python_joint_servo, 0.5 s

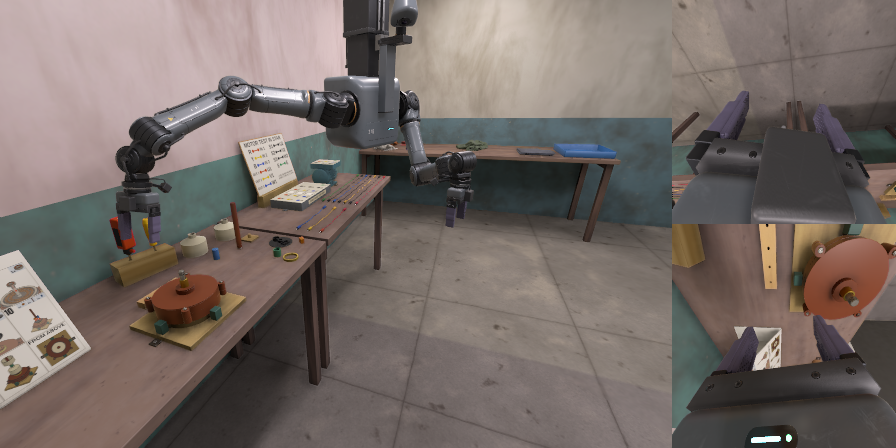R joints 59 116 -108 49 -44 36 97, -51 -918 1030, 8 -21 -98, 83 55 -5, 78. L joints 24 -10 -40 90 19 -115 27, 461 -45 949, 0 0 -100, 7 -100 0, 94. Torso joints 486. Base. Camera 890 -1097 1374, -65 66 -38, 72 70 -3
right.servo_j([1.032, 2.021, -1.893, 0.856, -0.774, 0.625, 1.702])
right.gripper.move(0.078)
left.servo_j([0.419, -0.175, -0.693, 1.562, 0.324, -2.011, 0.474])
left.gripper.move(0.094)
torso.move(0.486)
base.move(0.000, 0.000, 0.000)

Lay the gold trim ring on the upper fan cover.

right.servo_j([1.003, 2.228, -1.872, 1.369, -0.698, 0.380, 1.509])
